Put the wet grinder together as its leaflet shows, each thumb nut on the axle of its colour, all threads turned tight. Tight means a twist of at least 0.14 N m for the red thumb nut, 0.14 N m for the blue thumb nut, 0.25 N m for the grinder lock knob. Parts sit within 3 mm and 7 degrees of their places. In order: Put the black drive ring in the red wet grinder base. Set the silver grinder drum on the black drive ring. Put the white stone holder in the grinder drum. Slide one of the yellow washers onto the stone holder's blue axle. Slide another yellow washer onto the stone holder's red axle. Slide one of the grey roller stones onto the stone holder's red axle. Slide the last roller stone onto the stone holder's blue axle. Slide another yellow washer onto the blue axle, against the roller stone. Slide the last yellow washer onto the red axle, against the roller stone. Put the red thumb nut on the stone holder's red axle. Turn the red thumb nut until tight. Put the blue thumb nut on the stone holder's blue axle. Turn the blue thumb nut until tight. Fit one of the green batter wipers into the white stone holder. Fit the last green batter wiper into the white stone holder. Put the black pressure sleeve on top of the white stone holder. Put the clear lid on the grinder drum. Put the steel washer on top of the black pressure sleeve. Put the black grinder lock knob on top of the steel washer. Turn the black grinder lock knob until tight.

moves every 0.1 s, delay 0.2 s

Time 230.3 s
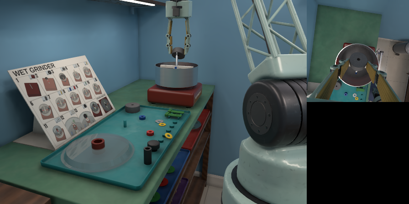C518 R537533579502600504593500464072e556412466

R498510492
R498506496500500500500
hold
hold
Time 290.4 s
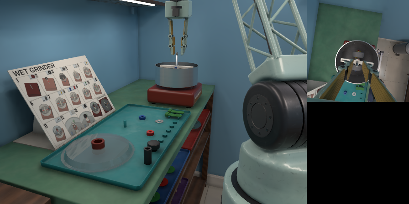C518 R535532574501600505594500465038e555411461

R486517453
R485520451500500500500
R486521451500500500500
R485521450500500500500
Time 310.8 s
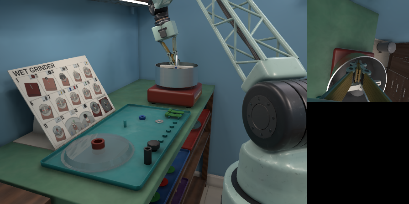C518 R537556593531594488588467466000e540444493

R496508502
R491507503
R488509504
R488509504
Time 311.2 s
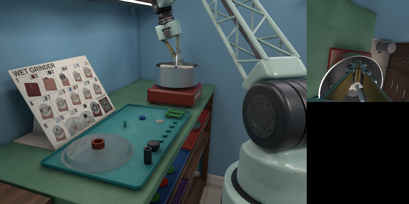C518 R541556592530595488588468466000e542442492

R492504503
R497498502
R508493498
R516492495
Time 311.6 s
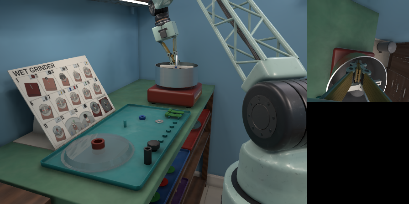C518 R536557593531594488588467466000e539445494

R515498495
R506505498
R496508501
R490507502
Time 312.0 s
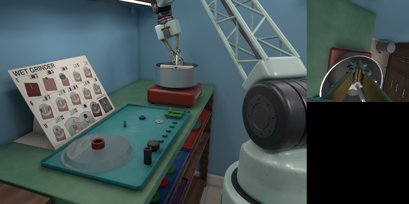C518 R541555592530595488588467466000e542442492

R487509503
R488509503
R492504503
R495499502
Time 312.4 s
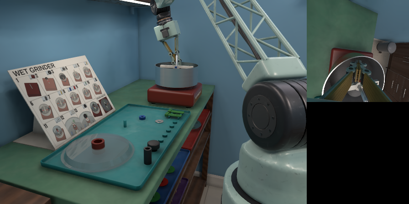C518 R538556593530595488588467466000e540444493

R497498501
hold
hold
R500499500
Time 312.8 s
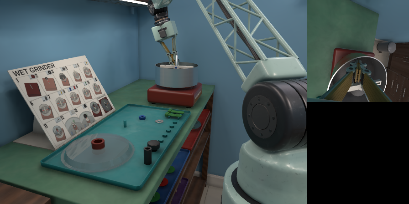C518 R536556594531594488588467466000e539445494

hold
hold
R510497497
R518494494
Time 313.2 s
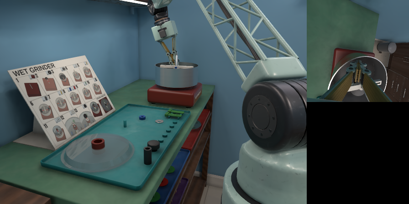C518 R536556594531594488588467466000e539445494

R517497494
R506505498
R496509502
R491507502
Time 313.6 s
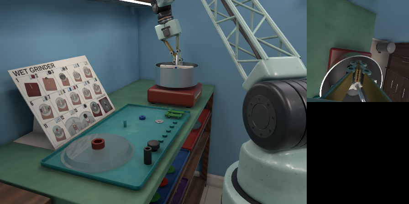C518 R541555592530595489588468466000e542441492

R488509503
R488509504
R491504503
R496499502
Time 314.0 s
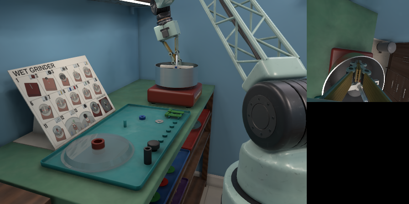C518 R538556593530595488588467466000e540444493

R508494497
R517492494
R516497495
R506505498
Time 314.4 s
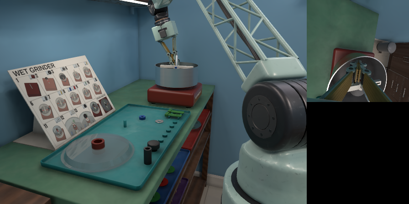C518 R537556593531594488588467466000e540444493

R495509502
R490507502
R488509503
R489509503
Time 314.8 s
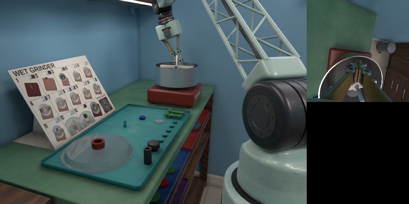C518 R541556592530595488588468466000e542442492

R492504503
R496499502
R507494498
R516492494
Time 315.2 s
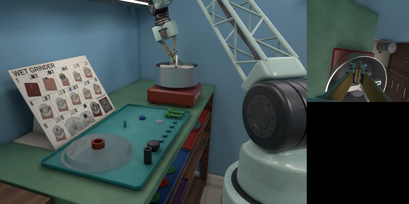C518 R536557593531594488588467466000e539445494

R515498494
R506505498
R496508502
R491507503
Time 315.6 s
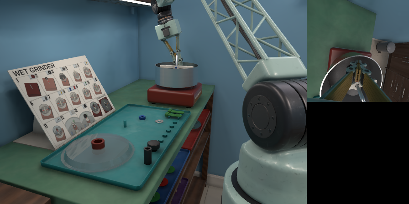C518 R541555592530595488588467466000e542442492

R488509504
R487510504500500500500
R492505503
R497499502
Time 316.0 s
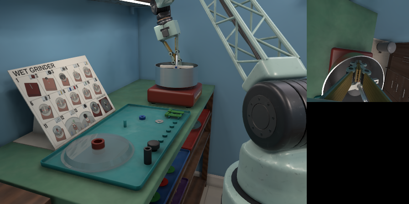C518 R538556593530595488588467466000e540444493

R508495499
R516493495
R515498495
R506504498
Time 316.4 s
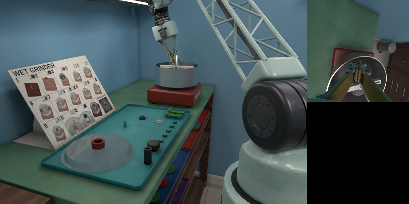C518 R537556593531594488588467466000e540445493

R496508502
R491507502
R488509504
R488509504
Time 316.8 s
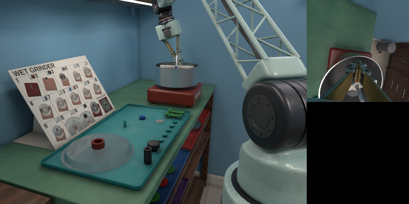C518 R541556592530595488588468466000e542442492

R492505503
R497499502
R507495499
R516493495
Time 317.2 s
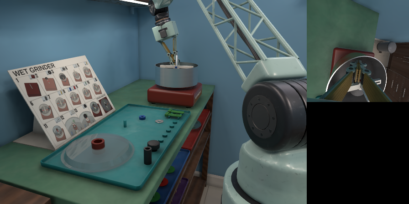C518 R536557593531594488588467466000e539445494

R515498495
R506504497
R496508502
R491507502
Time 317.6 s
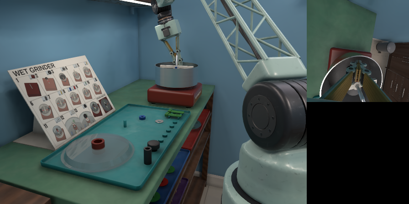C518 R541555592530595488588468466000e542442492

R487509504
R487510504
R490507504
R495503503
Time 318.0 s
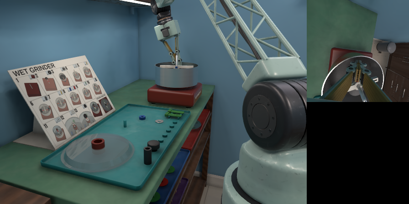C518 R538556593530595488588467467000e541444493

R506500499
R516497496
R516500495
R507506498
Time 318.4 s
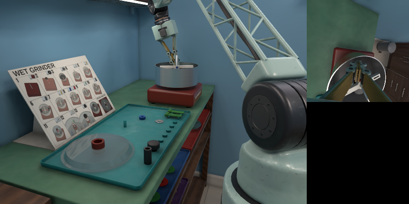C518 R537556593531594487588467467000e540445493

R496508501
R491505503
R488504504
R489504504
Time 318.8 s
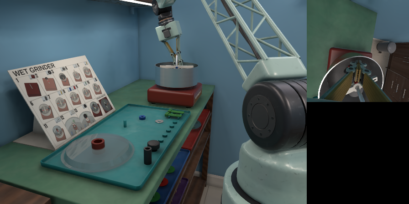C518 R540557592530595488588468466000e542442492

R492500503
R495495502500500501536
R501490500502499503500
R507489498505499507500
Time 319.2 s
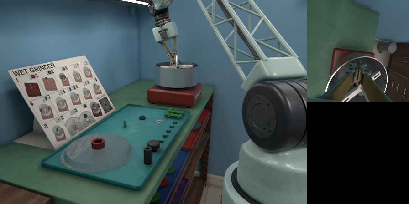C518 R536558593531594488588467466000e539445494

R511489496510499514500
R512493497512500519500
R511493497512500518500
R508495499509500514500
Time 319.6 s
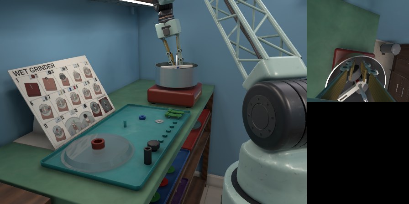C518 R538554593522597495591477466033e545436488

R503497499505499508500
R501499500
R500500500500500501500
hold
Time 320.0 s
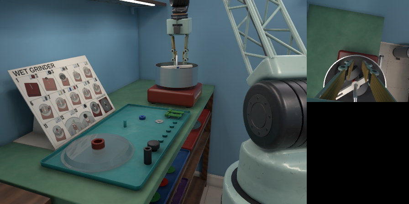C518 R541552592504600508594499465036e555424478

R500500500
hold
hold
hold
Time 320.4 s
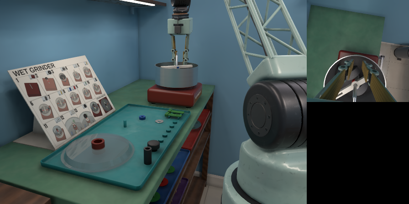C518 R541552592503600508594500465036e555424477

R501500499500506501500
R502499499499512502500
R503497498499516502500
R503497498499517502500
R503497498499517501500
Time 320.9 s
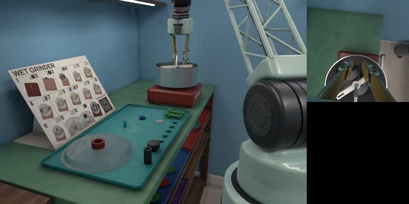C518 R542552592503600507590501457036e556424477

R503498499498517501500
R502498498498517501500
R503498498499516502500
R503497498499516502500
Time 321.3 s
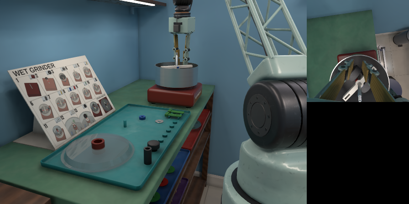C518 R543551591502600505577502436036e557424478

R503498498498517501500
R503498498498517501500
R503498498498517501500
R504497498499516501500
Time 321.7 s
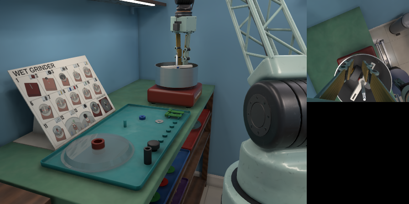C518 R544550590501600503559502420036e558424478

R503498499499516501500
R504498497499516500500
R504498497498515500500
R504499494499514500500
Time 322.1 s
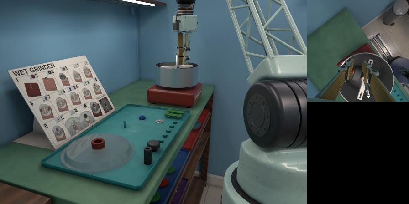C518 R545549589500600501539501408036e559424478

R506500493500513500500
R506500492500513500500
R506500492500513500500
R506500493499513500500
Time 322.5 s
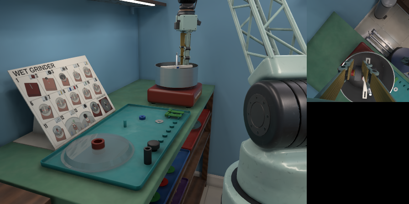C518 R547548587500600500518500402036e560423477

R505499493499512500500
R505500494500512500500
R504500493500513500500
R504499492500513500500
